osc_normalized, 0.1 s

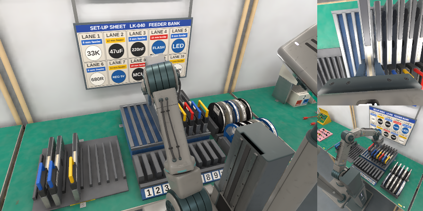R -25 -575 188, -1 -7 -100, -100 6 0, 22. Base. Camera 283 298 827, -30 -76 -58, -94 35 3

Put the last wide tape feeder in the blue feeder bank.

[0.000, -0.007, -0.090, 0.005, -0.004, 0.000, 1.00, 0.000, 0.000, 0.000]
